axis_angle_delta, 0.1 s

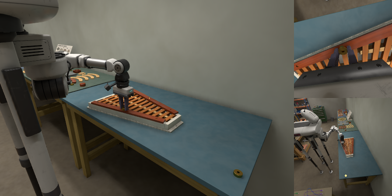R 566 -13 68, 0 0 -100, -4 100 0, 26. Base. Camera 37 -654 468, 69 62 -39, 67 -75 -1

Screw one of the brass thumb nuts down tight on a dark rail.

position: 0.0 0.0 0.0; rotation: 0.00 0.00 -1.00 29.5; gripper: 0.0
base: 0.0 0.0 0.0
